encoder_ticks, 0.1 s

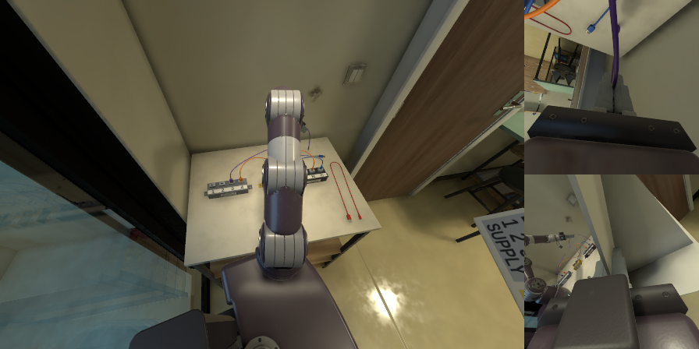R joints 41 18 27 86 -109 -93 77, 468 -265 334, 43 88 -22, 72 -48 -49, 7. L joints 69 49 -2 80 60 45 -102, 396 673 183, 69 10 -72, -14 99 0, 6. Torso joints 712. Base. Head 70 52. Camera -32 71 741, 21 58 -79, 94 -34 0
2517,2253,2350,3030,804,994,2927,7,2829,2608,2026,2962,2728,2560,885,6,712,0,0,2048,2844,2640

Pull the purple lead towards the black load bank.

2519,2254,2353,3031,810,988,2920,0,2843,2607,2043,2978,2754,2553,837,0,712,0,0,2048,2843,2640
